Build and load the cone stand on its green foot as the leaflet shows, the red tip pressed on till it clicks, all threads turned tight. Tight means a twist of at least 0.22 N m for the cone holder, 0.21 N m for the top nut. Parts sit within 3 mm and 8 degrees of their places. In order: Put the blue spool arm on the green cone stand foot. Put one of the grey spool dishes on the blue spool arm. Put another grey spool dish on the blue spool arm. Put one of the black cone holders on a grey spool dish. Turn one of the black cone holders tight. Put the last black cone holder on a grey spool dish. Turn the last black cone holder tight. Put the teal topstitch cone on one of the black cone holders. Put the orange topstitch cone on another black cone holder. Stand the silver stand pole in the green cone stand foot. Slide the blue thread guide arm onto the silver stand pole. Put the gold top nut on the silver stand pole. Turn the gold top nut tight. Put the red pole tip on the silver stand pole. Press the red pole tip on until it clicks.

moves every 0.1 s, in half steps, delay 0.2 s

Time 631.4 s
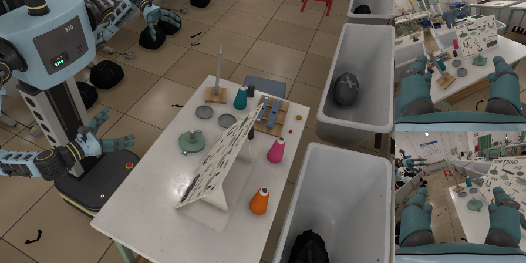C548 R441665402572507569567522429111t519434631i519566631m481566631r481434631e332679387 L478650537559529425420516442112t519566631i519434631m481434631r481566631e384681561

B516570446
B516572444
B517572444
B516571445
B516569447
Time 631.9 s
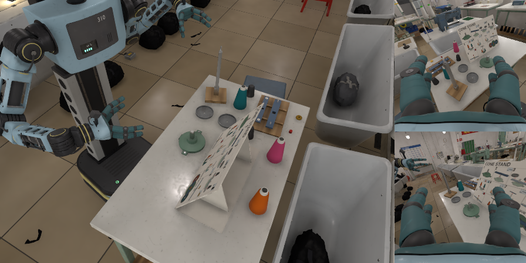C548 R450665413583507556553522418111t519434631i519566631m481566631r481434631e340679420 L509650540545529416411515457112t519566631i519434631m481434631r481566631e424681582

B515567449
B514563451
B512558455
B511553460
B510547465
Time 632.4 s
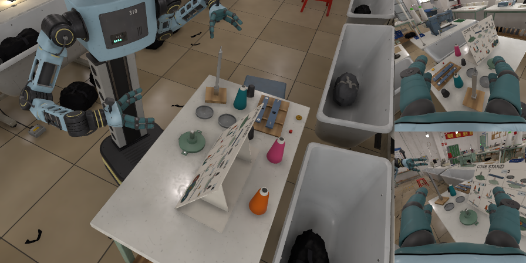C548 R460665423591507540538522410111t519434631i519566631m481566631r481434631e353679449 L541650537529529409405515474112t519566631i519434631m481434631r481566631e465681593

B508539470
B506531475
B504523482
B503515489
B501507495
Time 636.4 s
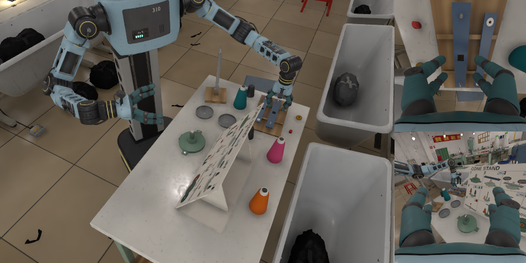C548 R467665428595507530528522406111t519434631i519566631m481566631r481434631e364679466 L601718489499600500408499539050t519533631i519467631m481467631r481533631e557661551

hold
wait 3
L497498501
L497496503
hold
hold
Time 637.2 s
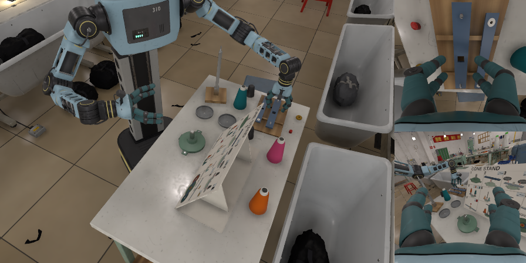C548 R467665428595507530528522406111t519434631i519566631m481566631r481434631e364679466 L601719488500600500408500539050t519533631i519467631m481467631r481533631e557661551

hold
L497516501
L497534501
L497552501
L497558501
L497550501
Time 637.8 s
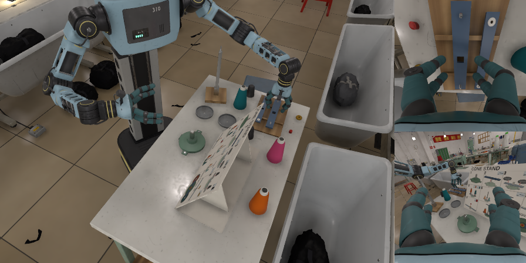C548 R467665428595507530528522406111t519434631i519566631m481566631r481434631e364679466 L600722489500600500408500539050t519533631i519467631m481467631r481533631e556662551

L497536501
L497518501
hold
hold
hold
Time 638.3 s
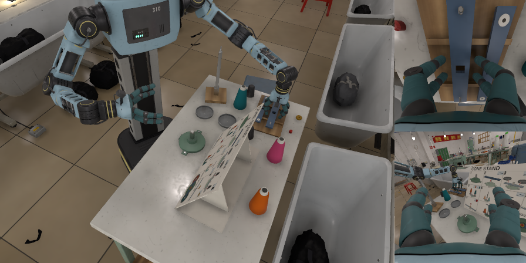C548 R467665428595507530528522406111t519434631i519566631m481566631r481434631e364679466 L600730488500600500408500539050t519533631i519467631m481467631r481533631e555664549

Lt500495500i500505500m500505500r500495500
hold
Lt500495500i500505500m500505500r500495500
Lt500495500i500505500m500505500r500495500
Lt500494500i500505500m500505500r500495500
Lt500494500i500505500m500505500r500495500
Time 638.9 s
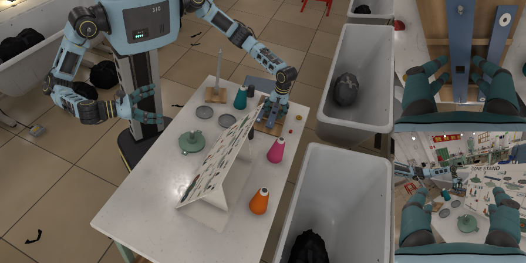C548 R467665428595507530528522406111t519434631i519566631m481566631r481434631e364679466 L600730489500600500408500539040t519527631i519471631m481471631r481529631e555664549

Lt500494500i500505500m500505500r500495500
Lt500500499i500501500m500505500r500495500
Lt500498500i500502500m500501500r500499500
L499500502t500487495i500518494m500518494r500483494
Lt500476490i500534485m500533485r500468485
Lt500470485i500543475m500542475r500458475
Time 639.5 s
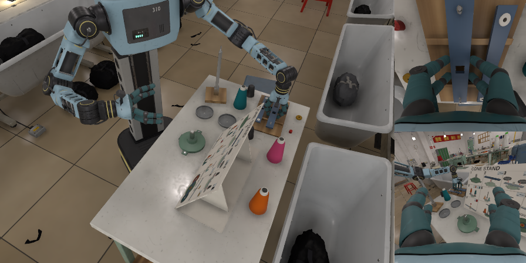C548 R467665428595507530528522406111t519434631i519566631m481566631r481434631e364679466 L600730489500600500408500539030t519522631i519476631m481477631r481523631e555664549

L497496501r500460476
L499484502
L499470502
L499448502r500461477
L497438501
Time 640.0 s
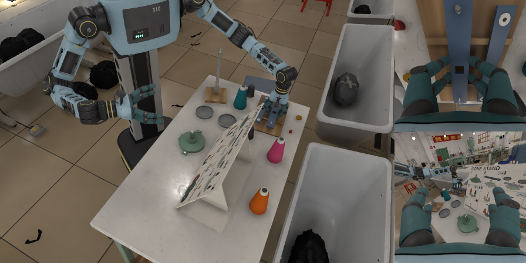C548 R467665428595507530528522406111t519434631i519566631m481566631r481434631e364679466 L600729489500600500408500539027t519520630i519477631m481477631r481521630e555664550

L497448501
L497470501
L498488499
hold
hold
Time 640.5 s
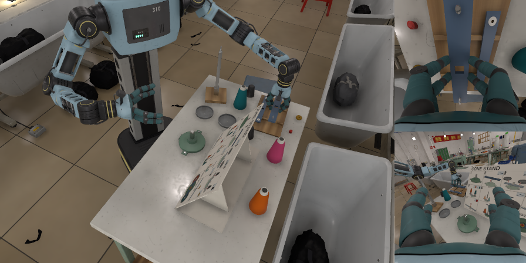C548 R467665428595507530528522406111t519434631i519566631m481566631r481434631e364679466 L600720489500600500408500539027t519520630i519477631m481477631r481521630e556662552

hold
L492474499
L484448497
L476412491
L468390489
L461374484
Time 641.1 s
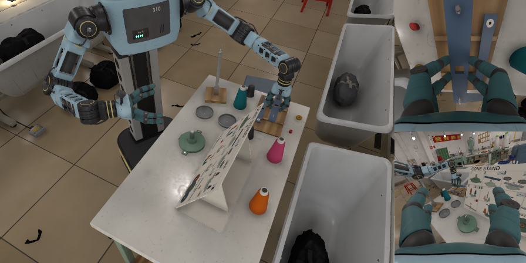C548 R467665428595507530528522406111t519434631i519566631m481566631r481434631e364679466 L599714488500600500408500539027t519520630i519477631m481477631r481521630e557660553

L455366482500502500500t500473487i500543474m500542475e518464492
L452364481e523450489
L450364480e526438486
L446366479e527428484
L442366477e524424479
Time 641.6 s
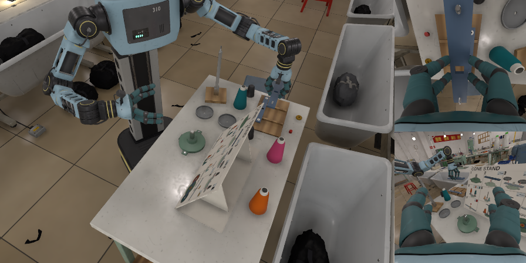C548 R467665428595507530528522406111t519434631i519566631m481566631r481434631e364679466 L590687484501600499408501540027t519520630i519477631m481478631r481521630e561652553

L439370474e520422473
L434372472501502503500e515418469
L426378469e511412464
L418384467e506406464
Re503500499 L409394463500502500500e499410461
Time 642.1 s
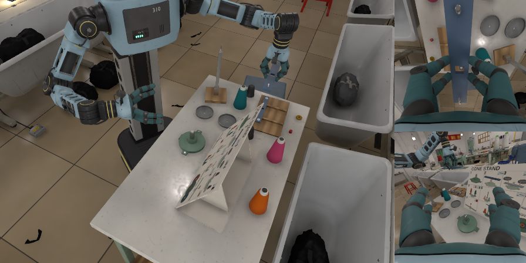C548 R467665428595507530528522406111t519434631i519566631m481566631r481434631e364679466 L579663479501600500409501541027t519520630i519477631m481478631r481521630e565636548

L400404458e493414455
L388422452e486424448
L381444447499502502500e481426446
L373470444499504502500e476432447
L371494444e472438448
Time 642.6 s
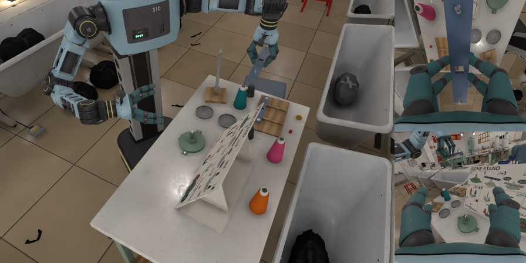C548 R467665428595507530528522406111t519434631i519566631m481566631r481434631e364679466 L559644470501600500409501542027t519520630i519477631m481478631r481521630e564619538

L373522446e471462443
L378544448499502502500e472484441
L387568453497502501500
L396584457497504501500
L406598460
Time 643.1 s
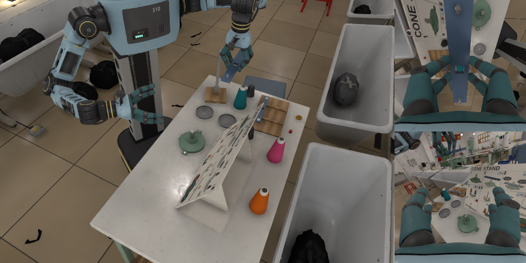C548 R467665428595507530528522406111t519434631i519566631m481566631r481434631e364679466 L531648457501600500410501544027t519520630i519477631m481478631r481521630e558612526

L415608465
L422614468
L430620471
L435624473497502501500
L440628477
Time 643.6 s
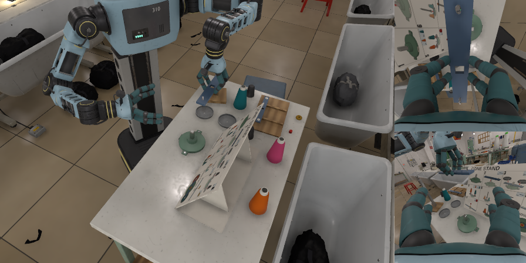C548 R467665428595507530528522406111t519434631i519566631m481566631r481434631e364679466 L515668450501600500411501545027t519520630i519477631m481478631r481521630e553620515

L446630479
L453632483
L460630486
L470624489498502499500
L480606495
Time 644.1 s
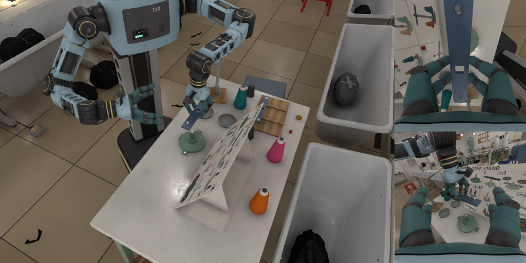C548 R467665428595507530528522406111t519434631i519566631m481566631r481434631e364679466 L503697445501600500411501546027t519520630i519477631m481477631r481521630e546633507

L490582499t500474488m500542474
L497550501
hold
L501506503
hold
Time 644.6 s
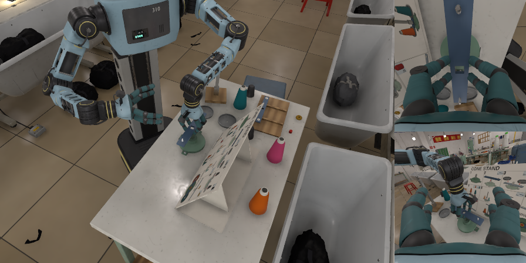C548 R467665428595507530528522406111t519434631i519566631m481566631r481434631e364679466 L500714444501600500412501547027t519520630i519477631m481478631r481521630e542641505

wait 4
L501500503
hold
hold
hold
L501502504499500502500
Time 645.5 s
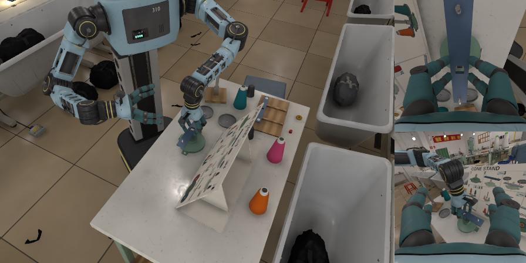C548 R467665428595507530528522406111t519434631i519566631m481566631r481434631e364679466 L500714444501600499412501547027t519520630i519477631m481478631r481521630e542642506

L501506504
L501512504e500498500
L501516503e495502496
L499526502
L501538503
L501544503
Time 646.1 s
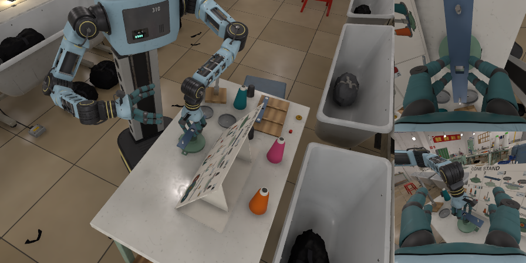C548 R467665428595507530528522406111t519434631i519566631m481566631r481434631e364679466 L500717444500600499412501547027t519520630i519477631m481478631r481521630e542642506

L501542503
L499532502
L499524502
hold
hold
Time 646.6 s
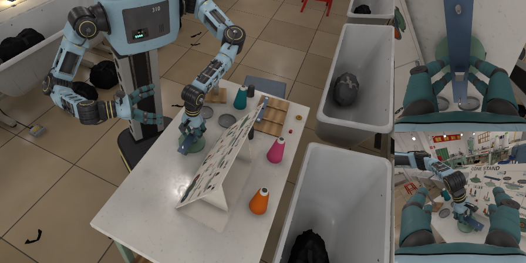C548 R467665428595507530528522406111t519434631i519566631m481566631r481434631e364679466 L500725444500600500412501547027t519520630i519477631m481478631r481521630e540646505

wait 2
L501498503t500486495i500524490m500524490r500478491
Lt500499500i500499500m500499500r500499500
Lt500502500i500498500m500498500r500502500
Lt500504500i500496500m500496500r500504500
Lt500511500i500491500m500491500r500510500
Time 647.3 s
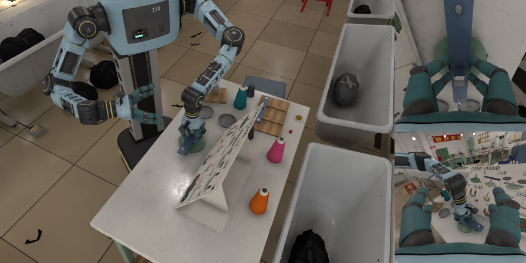C548 R467665428595507530528522406111t519434631i519566631m481566631r481434631e364679466 L500726444500600499412501547030t519521631i519475631m481476631r481522631e540647506

Lt500523500i500478499m500478499r500523500
Lt500531500i500470500m500470500r500531500
Lt500525500i500473500m500473500r500529500
Lt500516500
hold
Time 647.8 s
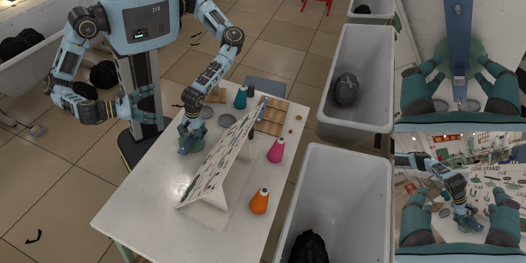C548 R467665428595507530528522406111t519434631i519566631m481566631r481434631e364679466 L500726444500600499412501547083t519550631i519450632m481451632r481548632e540647506

Lt500503500
hold
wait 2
L501484504
L501462504
L502430505500496500500
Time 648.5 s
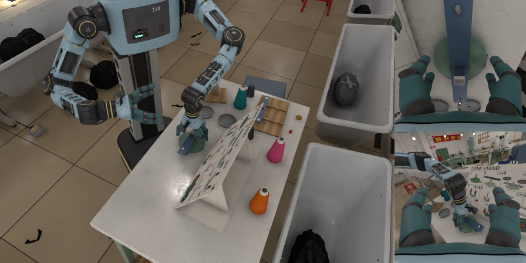C548 R467665428595507530528522406111t519434631i519566631m481566631r481434631e364679466 L500726444500600499412501547106t519561631i519439631m481440631r481561631e540647506

L507404509500492500500e527450508
L527404525500484500500
L559430549502474501500
L585464571502466501500
L600490582502460501500
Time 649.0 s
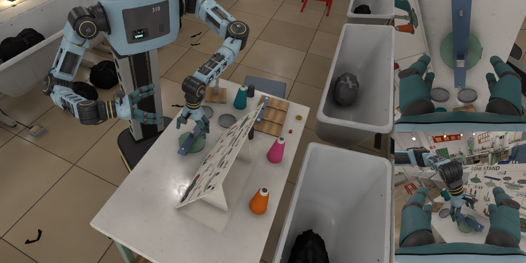C548 R467665428595507530528522406111t519434631i519566631m481566631r481434631e364679466 L503711446501600499409501542106t519561631i519439631m481440631r481561631e547638509

L603504586502458501500
L603510586502456501500e556492600
L605512586502456501500
L605512586502458501500
L598522582502460501500
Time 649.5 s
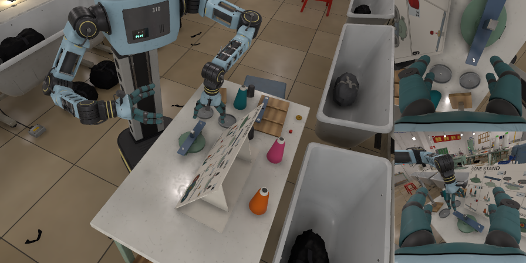C548 R467665428595507530528522406111t519434631i519566631m481566631r481434631e364679466 L525709464500600499401500511106t519561631i519439631m481440631r481561631e561637530

L586540573502464501500
L565558555502470501500
L537566532503480499500
L516556514
hold
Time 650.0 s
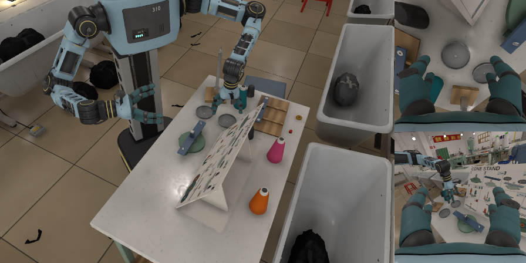C548 R467665428595507530528522406111t519434631i519566631m481566631r481434631e364679466 L542717477499600499401499488106t519561631i519439631m481440631r481561631e565638546

L499514504
hold
hold
hold
L500498500
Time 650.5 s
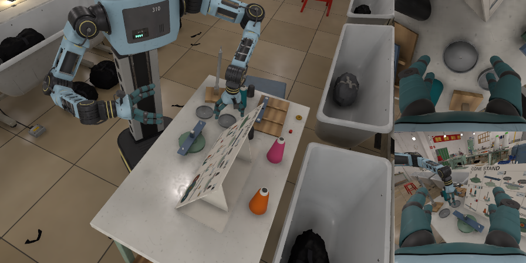C548 R467665428595507530528522406111t519434631i519566631m481566631r481434631e364679466 L543723478500600500401500485106t519561631i519439631m481440631r481561631e564640546

hold
hold
L499498497
hold
hold
L499498502
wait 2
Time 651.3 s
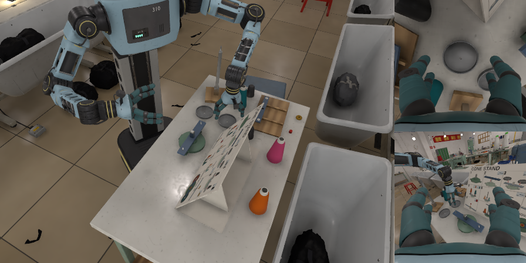C548 R467665428595507530528522406111t519434631i519566631m481566631r481434631e364679466 L543722477500600500401500485106t519561631i519439631m481440631r481561631e564640545

L499516502e499500491
L499532504
L499548504
L499554504
L499546502
L497534501
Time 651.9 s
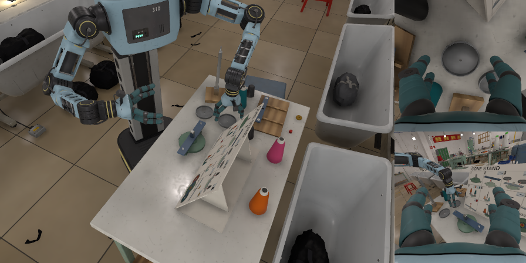C548 R467665428595507530528522406111t519434631i519566631m481566631r481434631e364679466 L543729477500600501401500485106t519561631i519439631m481440631r481561631e563642544

L499518502
hold
hold
hold
hold
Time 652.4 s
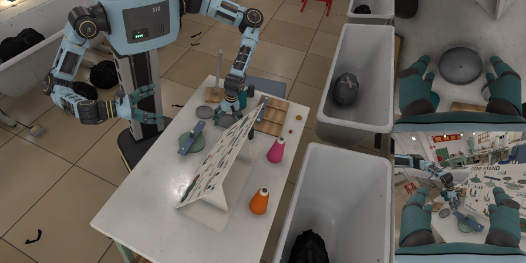C548 R467665428595507530528522406111t519434631i519566631m481566631r481434631e364679466 L543734478500600500401500485106t519561631i519439631m481440631r481561631e563644543

hold
hold
L497500503
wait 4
L500498500t500495500i500504500m500504500r500495500
L501498498
Lt500495500i500504500m500504500
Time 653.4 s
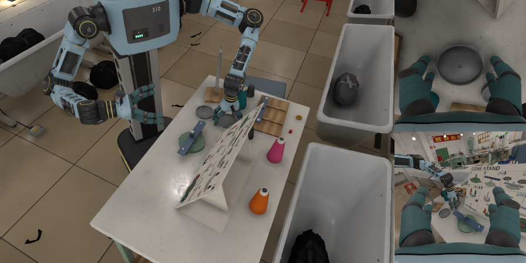C548 R467665428595507530528522406111t519434631i519566631m481566631r481434631e364679466 L542734478500600500401500485104t519559631i519440631m481440631r481560631e563644543

Lt500496500i500504500m500504500r500496500
Lt500496500i500504500m500504500r500496500
Lt500495500i500504500m500504500r500496500
Lt500495500i500504500m500504500r500496500
Lt500495500i500504500m500504500r500496500
Lt500495500i500504500m500504500r500496500
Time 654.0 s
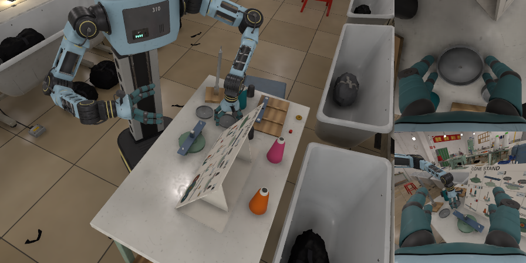C548 R467665428595507530528522406111t519434631i519566631m481566631r481434631e364679466 L543734477500600500401500485088t519551631i519447632m481447631r481553631e563644543

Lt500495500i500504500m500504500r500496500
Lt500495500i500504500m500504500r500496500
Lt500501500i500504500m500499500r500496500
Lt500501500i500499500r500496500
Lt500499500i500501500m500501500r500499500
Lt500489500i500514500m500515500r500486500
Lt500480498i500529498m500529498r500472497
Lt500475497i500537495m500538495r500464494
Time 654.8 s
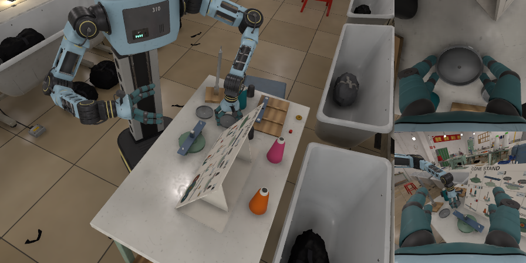C548 R467665428595507530528522406111t519434631i519566631m481566631r481434631e364679466 L543734477500600500401500485074t519543631i519453631m481452631r481544631e563644543

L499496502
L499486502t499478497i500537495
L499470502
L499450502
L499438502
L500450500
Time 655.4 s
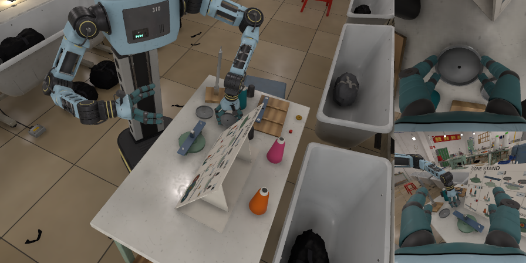C548 R467665428595507530528522406111t519434631i519566631m481566631r481434631e364679466 L543730478500600500401500485073t519543631i519453631m481452631r481544631e563643544

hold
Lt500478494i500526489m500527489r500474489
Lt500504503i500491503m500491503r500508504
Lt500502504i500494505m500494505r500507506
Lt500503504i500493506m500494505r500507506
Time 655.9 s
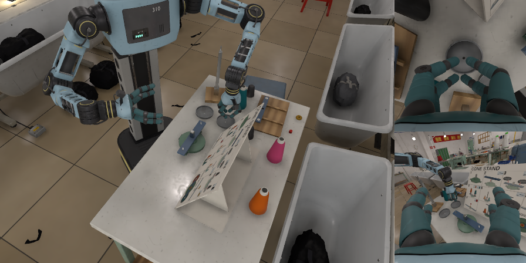C548 R467665428595507530528522406111t519434631i519566631m481566631r481434631e364679466 L543724477500600500401500485004t518514627i519493625m481492625r481507625e564640545

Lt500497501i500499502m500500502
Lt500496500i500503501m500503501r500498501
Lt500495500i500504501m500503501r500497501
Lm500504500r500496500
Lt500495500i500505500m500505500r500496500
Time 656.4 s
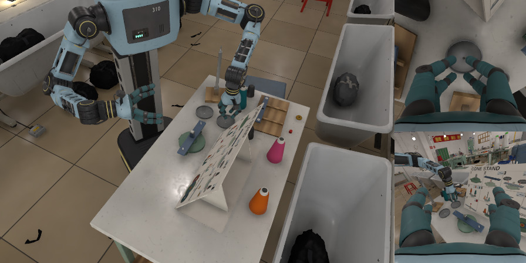C548 R467665428595507530528522406111t519434631i519566631m481566631r481434631e364679466 L543724477500600500401500485012t518515631i519487631m481486631r481513631e564640545

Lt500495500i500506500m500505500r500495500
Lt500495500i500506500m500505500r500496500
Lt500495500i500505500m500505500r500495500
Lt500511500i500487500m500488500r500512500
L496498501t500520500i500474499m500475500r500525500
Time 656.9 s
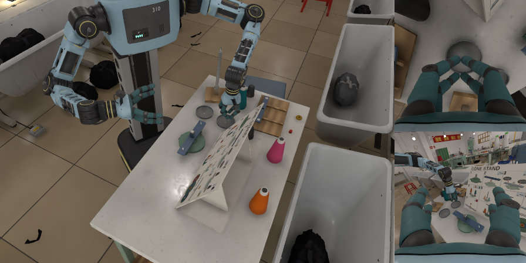C548 R467665428595507530528522406111t519434631i519566631m481566631r481434631e364679466 L543724477500600500401500485000t518508631i519494632m481493631r481507631e564640545

L494498500t500534500i500464500m500465500r500535500
L490500499t500538499i500461499m500461499r500539499
L490500499t500531499i500467499m500467499r500533499
L490500499t500519499
hold
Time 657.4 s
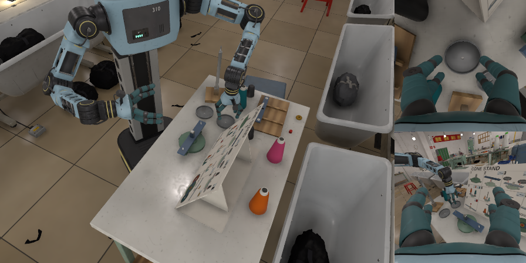C548 R467665428595507530528522406111t519434631i519566631m481566631r481434631e364679466 L541724477500600500401500485087t518553631i519450632m481449632r481551632e564641545

L496498501
hold
hold
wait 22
L499524502
L498548499
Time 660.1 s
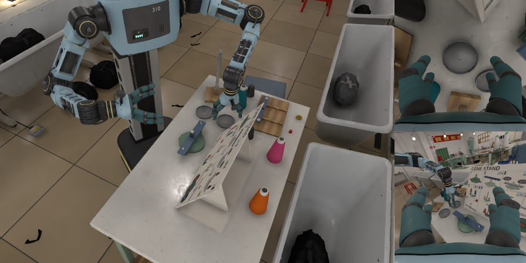C548 R467665428595507530528522406111t519434631i519566631m481566631r481434631e364679466 L541724477500600500401500485105t518561631i519439631m481439631r481561631e564641544

L497560501
L497552501
L499532502
hold
hold
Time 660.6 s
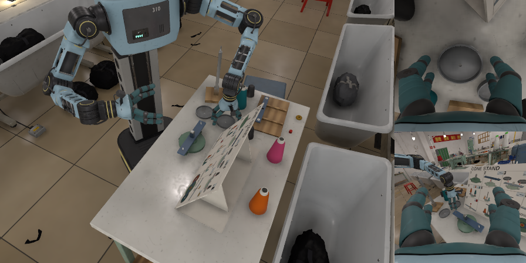C548 R467665428595507530528522406111t519434631i519566631m481566631r481434631e364679466 L540734477500600501401500485105t518561631i519439631m481439631r481561631e562645542

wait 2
Lt500495500i500505500m500505500r500495500
hold
Lt500495500i500505500m500505500r500495500
Lt500495500i500505500m500505500r500495500
Lt500495500i500505500m500505500r500495500
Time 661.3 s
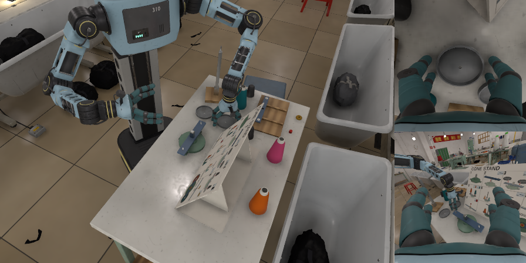C548 R467665428595507530528522406111t519434631i519566631m481566631r481434631e364679466 L540734477500600500401500485094t518555631i519445631m481445631r481556631e562645542

Lt500495500i500505500m500505500r500495500
Lt500495500i500505500m500505500r500495500
Lt500495500i500505500m500505500r500495500
Lt500495500i500505500m500505500r500495500
Lt500495500i500505500m500505500r500495500
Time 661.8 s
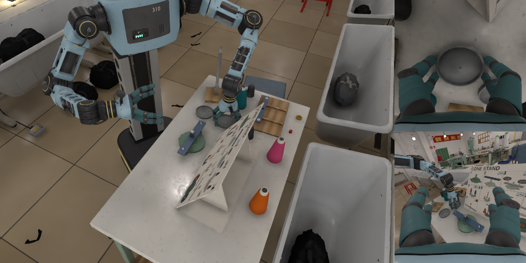C548 R467665428595507530528522406111t519434631i519566631m481566631r481434631e364679466 L541734477500600500401500485078t518547631i519452631m481452631r481547631e562645542

Lt501500500i500499500m500499500r500499500
Lt500491500i500513500m500513500r500487500
Lt500482499i500527498m500527498r500473498
Lt500475497i500538494m500538494r500463494
L499492502
L499478502
L499460502i500537494m500537494
L499442502
L499442502
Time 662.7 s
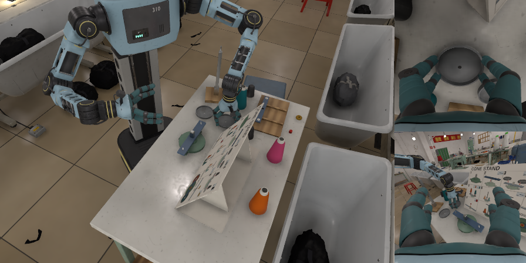C548 R467665428595507530528522406111t519434631i519566631m481566631r481434631e364679466 L541732477500600500401500485074t519544631i519454631m481453631r481545631e563644543

L499460502
hold
hold
hold
R496508501495504513500 L489482490e500490487
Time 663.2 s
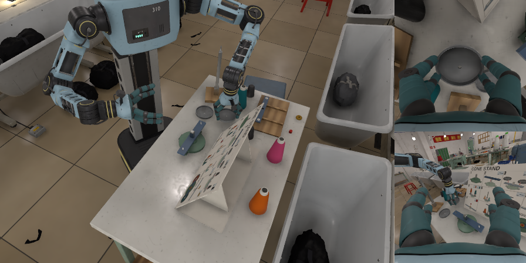C548 R467665428595507530528522406111t519434631i519566631m481566631r481434631e364679466 L540724477500600500401500485074t519544631i519454631m481453631r481545631e564642545

R491516501491510526500 L476464477500502500500e499484474
R485530501489514536500 L460442458
R479538499488516540500 L445432445500504500500
R477546498486516540500 L431430431500504500500
R478546496486516540500 L422436421500504500500
